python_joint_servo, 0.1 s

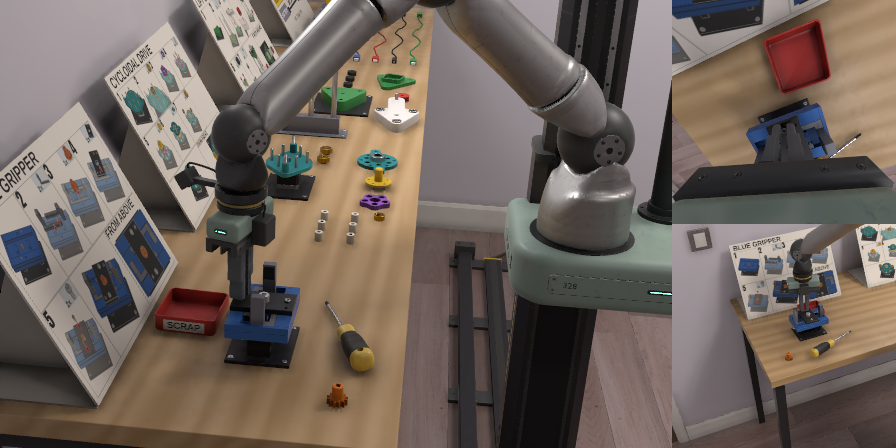R joints 75 43 23 88 -19 53 -118, 337 -500 90, 0 0 -100, -96 30 0, 7. Torso joints 492. Camera 1626 -270 765, -91 -7 -40, -10 99 4
arm.servo_j([1.305, 0.744, 0.404, 1.534, -0.340, 0.933, -2.065])
arm.gripper.move(0.007)
torso.move(0.492)

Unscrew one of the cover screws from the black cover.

arm.servo_j([1.371, 0.763, 0.506, 1.535, -0.426, 0.953, -2.451])
arm.gripper.move(0.000)
